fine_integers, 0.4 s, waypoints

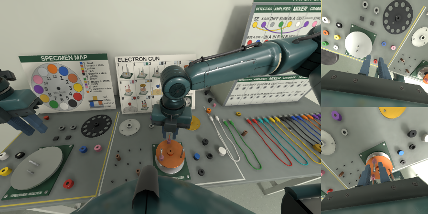R 336 -59 122, 0 0 -100, -21 -98 0, 23. L 344 342 190, 0 0 -100, 16 -99 0, 23. Base. Camera 112 -7 464, 73 -6 -68, -9 -100 0
33618,-5871,12237,-31229,3389,9,2315,34374,34187,19026,-31276,-2483,5,2291,0,0,0

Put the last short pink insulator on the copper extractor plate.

35422,-8121,17169,-31194,4278,-387,2315,34370,34188,19025,-31276,-2483,5,2291,0,1,0
